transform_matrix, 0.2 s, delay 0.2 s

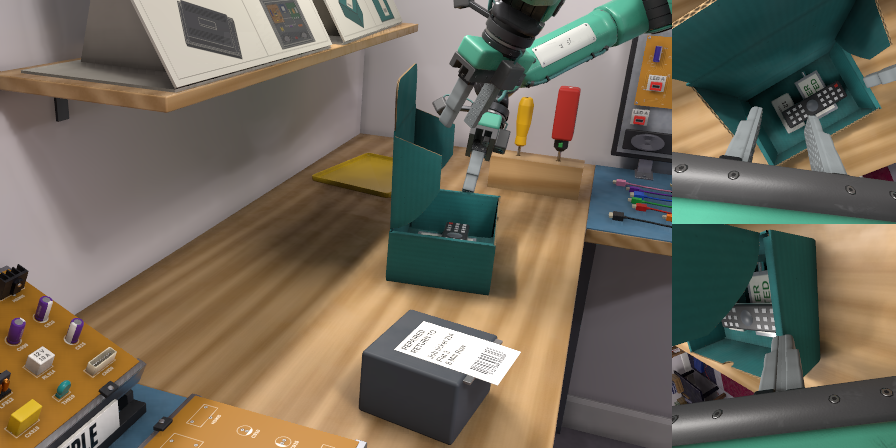R 531 -309 90, 14 58 -80, 4 -81 -58, 0. L 554 -144 244, 38 -18 -91, -65 -75 -12, 44. Base. Camera 525 917 468, 18 -92 -36, -98 -21 5
right matrix: 0.990 0.043 0.135 0.531 -0.044 -0.813 0.580 -0.309 0.135 -0.580 -0.803 0.090; gripper: 0.000
left matrix: 0.657 -0.652 0.378 0.554 -0.638 -0.748 -0.180 -0.144 0.400 -0.123 -0.908 0.244; gripper: 0.044
base: 0.000 0.000 0.000

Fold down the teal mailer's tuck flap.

right matrix: 0.990 0.042 0.135 0.530 -0.043 -0.824 0.565 -0.309 0.135 -0.565 -0.814 0.078
left matrix: 0.244 -0.926 0.288 0.582 -0.956 -0.280 -0.088 -0.165 0.162 -0.254 -0.954 0.302
